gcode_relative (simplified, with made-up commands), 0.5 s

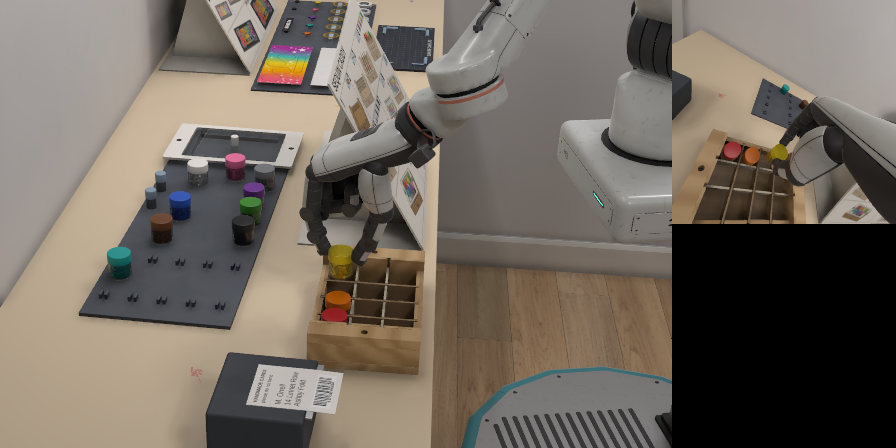R 604 269 105, 4 -1 -100, 87 -48 4, 14, tips 21 42 176, 21 92 178, 9 64 89, -14 61 80, -31 60 72. Base. Camera 801 1549 859, -13 -86 -49, -99 13 2

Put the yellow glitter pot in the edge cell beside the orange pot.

G91 G1 X0.3 Y0.5 Z-18.5 A-0.5 B0.1 C0.0 S0.4
M100 (thumb) -0.3 -7.8 2.0
M100 (index) -1.1 5.9 1.0
